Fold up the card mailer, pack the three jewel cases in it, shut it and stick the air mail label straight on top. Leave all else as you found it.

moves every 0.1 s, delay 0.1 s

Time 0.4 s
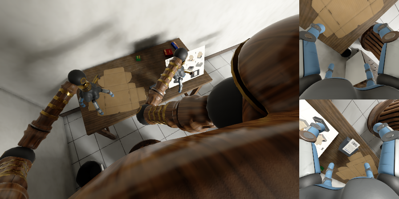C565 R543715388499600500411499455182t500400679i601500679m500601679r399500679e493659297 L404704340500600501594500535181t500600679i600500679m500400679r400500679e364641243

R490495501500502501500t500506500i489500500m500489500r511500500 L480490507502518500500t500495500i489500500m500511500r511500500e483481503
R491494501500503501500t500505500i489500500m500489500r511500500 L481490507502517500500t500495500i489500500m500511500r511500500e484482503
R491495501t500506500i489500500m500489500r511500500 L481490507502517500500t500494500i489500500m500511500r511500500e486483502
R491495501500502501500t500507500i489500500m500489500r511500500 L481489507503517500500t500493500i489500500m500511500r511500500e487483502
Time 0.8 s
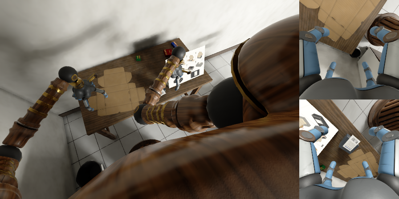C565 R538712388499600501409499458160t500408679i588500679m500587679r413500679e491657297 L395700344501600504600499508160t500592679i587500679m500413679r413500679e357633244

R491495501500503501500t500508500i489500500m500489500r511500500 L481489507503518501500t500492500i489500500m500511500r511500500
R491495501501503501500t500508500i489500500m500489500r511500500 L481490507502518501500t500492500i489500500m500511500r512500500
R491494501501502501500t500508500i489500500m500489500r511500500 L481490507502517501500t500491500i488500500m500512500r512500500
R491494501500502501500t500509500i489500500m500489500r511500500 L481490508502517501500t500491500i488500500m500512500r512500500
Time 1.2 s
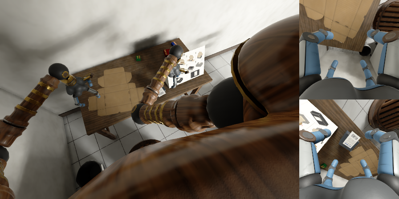C565 R534710389497600502408498461137t500418679i574500679m500574679r426500679e488655297 L386696348501600507598500480136t500582679i574500679m500426679r427500679e351626244

R490495502500502501500t500509500i488500500m500488500r512500500 L481490508503518501500t500491500i488500500m500512500r512500500e489482503
R491495502500502501500t500509500i488500500m500488500r512500500 L482489507503518501500t500491500i488500500m500512500r512500500
R491495501500503501500t500510500i489500500m500489500r511500500 L481489507502517502500t500490500i488500500m500512500r512500500
R491495501t500511500i494500500m500494500r506500500e491493503 L481490507502517502500t500488500i488500500m500512500r512500500
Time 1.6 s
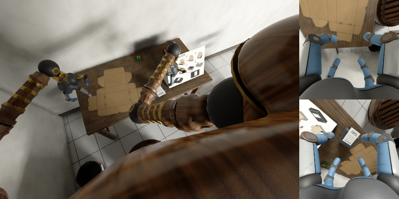C565 R529708390496600502407497465112t500429679i560500679m500560679r440500679e485653297 L378692351502599510588503453110t500570679i559500679m500441679r441500679e346618244

R491495502501502501500t500512500i496500500m500496500r504500500 L481489508503517501500t500488500i487500500m500513500r513500500
R491495502501503501500t500501499i497500499m500497499r503500499 L481490507503517502500t500488500i487500500m500513500r513500500
R491495501t500508498i486500496m500486496r514500496 L482490507503518502500t500487500i487500500m500513500r512500500
R491495501500502501500t500504500i499500500m500499500r501500500 L482490507502518502500t500487500i494500500m500506500r506500500e493483505
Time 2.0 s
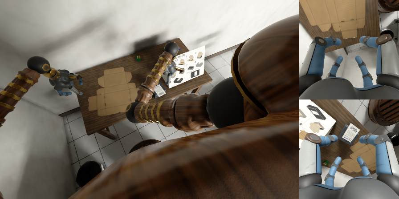C565 R524706391495600503405496468096t500439679i554500679m500554679r446500679e481651297 L369688355503599514572507431080t500555679i544500679m500456679r456500679e343612244

R491495502500503501500i503500501m500503501r497500501 L481489508502517503500t500487500i495500500m500505500r505500500
R491495502500502501500t500502501 L482489508503517503500t500497499i497500499m500503499r503500499
R492495502500502501500 L482489507503517502500t500492497i485500495m500515495r515500495
R492495501500502501500 L481490507503517503500t500496500i499500500m500501500r501500500
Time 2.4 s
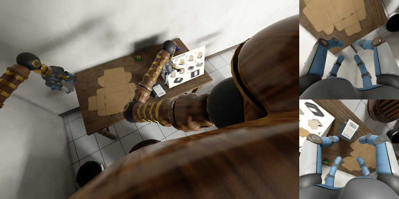C565 R520704392494600503404495471090t500445679i554500679m500554679r446500679e479649297 L360683359503599516550513414061t500543679i537500679m500463679r463500679e340606245

R491495501500502501500 L482489507503518503500t500497501
R491495501500503501500 L482489507503518503500t500498501
R491495502500503501500e491492503 L482489508503517503500e497487507
R492495502501502501500e491492503 L482490508503517504500
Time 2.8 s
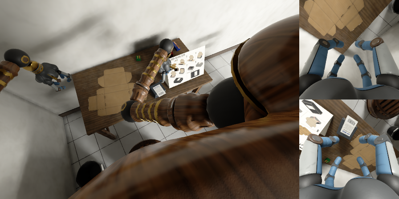C565 R515702393493600503403494475090t500445679i555500679m500555679r445500679e476647298 L351679363504598519524518405055t500538679i537500679m500463679r464500679e338601245

R492495502500502501500 L482490508502517504500
R491495501500502501500 L482489508503517504500
R491495501500502501500 L482489507503517504500
R492494501500503501500 L482490506503517504500
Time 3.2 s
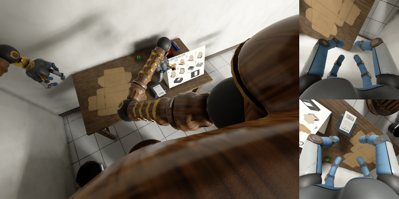C565 R511700394492600504403493478090t500445679i555500679m500555679r445500679e473644298 L342675367504597522496522403054t500537679i537500679m500463679r463500679e337596246

R492494502 L482489507503517504500
R491495502501502501500 L482489508503517505500e500489510
R494496501 L488492506502512503500
R499498500500501500500 L496496502501505501500
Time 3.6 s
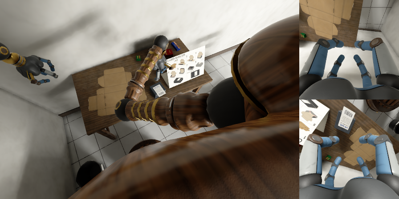C565 R506697395491599505402492482090t500445679i555500679m500555679r445500679e471642298 L333671370505597525470525408054t500537679i537500679m500463679r463500679e337592248

hold
hold
hold
hold
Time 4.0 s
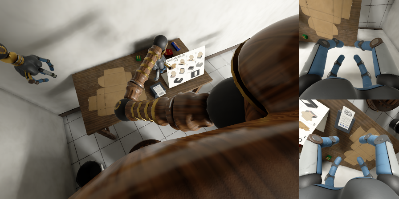C565 R506697395491600505402492482090t500445679i555500679m500555679r445500679e470641297 L332671371505597525468526409054t500537679i537500679m500463679r463500679e336591248

hold
R502500499 L503498499
R503500499
hold
R502499499 L502498499
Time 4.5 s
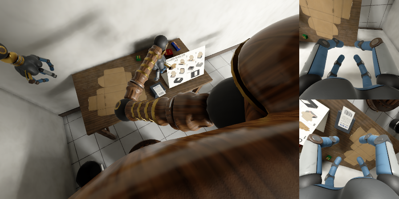C565 R506697395491600505402492482090t500445679i555500679m500555679r445500679e471641297 L333671371505597525468526409054t500537679i537500679m500463679r463500679e336591248

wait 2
R501499500500500501500 L502499499
R499498503
R497495507501501501500
R494492510503502501500e501498505
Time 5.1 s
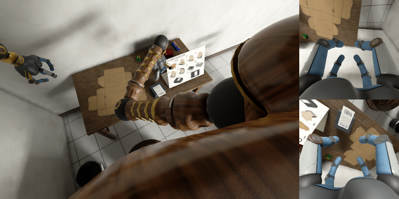C565 R506697396491599505402492482090t500445679i555500679m500555679r445500679e470641298 L333670370505597525468526409054t500537679i537500679m500463679r463500679e336591248

R491490513503502502500e502500506
R488488516503502503500e502499509
R486485519504502503500e502498510
R483483522505502503500e502498510
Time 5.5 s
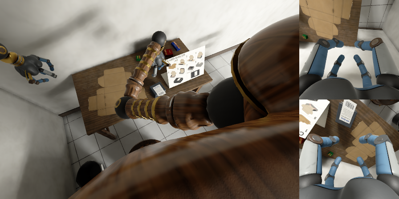C565 R501692402488599509402490485090t500445679i555500679m500555679r445500679e471641300 L333670370505597525468526409054t500537679i537500679m500463679r463500679e336591248

R481481524505503504500e503498511
R479478525505503504500e504498512
R477475525506503505500e504498513
R475474525506503506500e504498513
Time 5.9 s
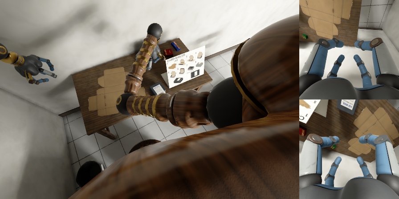C565 R492684413484597516402486488090t500445679i555500679m500555679r445500679e472640305 L333671370505597525468526409054t500537679i537500679m500463679r463500679e336591248

R472473524506503506500e505498514
R470471524506503506500e506498515
R468470522505503506500e506498516
R468470520504503506500e507497516
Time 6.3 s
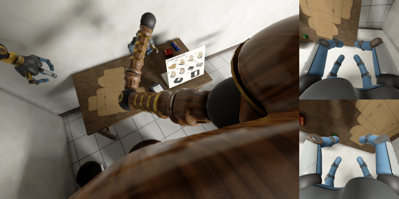C565 R478672425478594524402480492090t500445679i555500679m500555679r445500679e474639310 L333671370505597525468526409054t500537679i537500679m500463679r463500679e336591248

R467471518504503507500e507497516
R466472515504502507500e508498515
R465474512503502506500e508498515
R465476509502502506500e509498516
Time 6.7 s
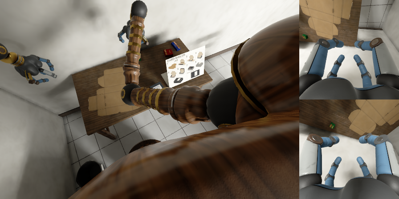C565 R460658434471591530404471495090t500445679i555500679m500555679r445500679e478638318 L333671370505597525468526409054t500537679i537500679m500463679r463500679e336591248

R465478506501502506500e510498516
R466482502500502505500e510498515
R467486499499502505500e510498514
R468490497498502505500e510499514
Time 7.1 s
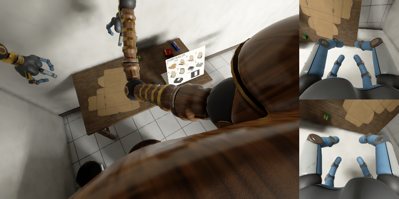C565 R446650436468589532406466498090t500445679i555500679m500555679r445500679e481638323 L333671370505597525468526409054t500537679i537500679m500463679r463500679e336591248

R470493495498502504500e510499514
R473497492497502503500e511499513
R475501490496502502500e511498513
R477505489496502501500e510498512
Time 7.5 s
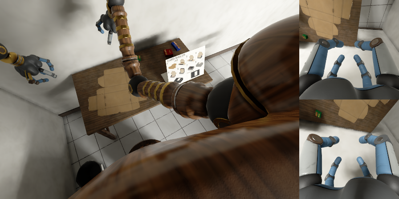C565 R432647434465589529407463504090t500445679i555500679m500555679r445500679e486638328 L333670370505597525468526409054t500537679i537500679m500463679r463500679e336591248

R480508488495502501500e510499511
R483510487495502501500e510499511
R486512486495503500500e510499510
R488514486495503499500e509498510
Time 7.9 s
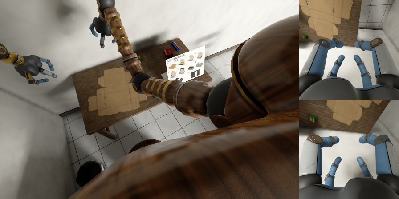C565 R422651429467591524407463510090t500445679i555500679m500555679r445500679e491638332 L333670370505597525468526409054t500537679i537500679m500463679r463500679e337591248

R491515487494503499500e508498509
R493516487494503499500e507498509
R495516488495503498500e507497508
R497515488496503498500e506497507
